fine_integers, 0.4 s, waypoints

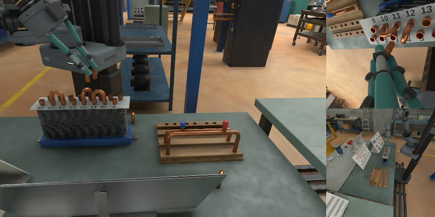R 300 329 265, -32 43 -84, 70 -49 -52, 17. Base. Camera 773 774 483, -80 -34 -49, -41 91 3
30040,32941,26479,-23109,-11366,1394,1725,0,0,0

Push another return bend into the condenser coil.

32822,28639,22635,-22864,-11718,1554,1317,10,-26,2
